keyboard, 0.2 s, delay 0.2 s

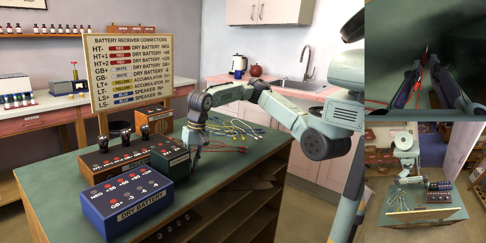R 37 461 780, -10 99 -5, -92 -11 -38, 19. Base. Camera 482, 0 35 94, 100 -1 0

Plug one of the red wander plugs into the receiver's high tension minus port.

> r1
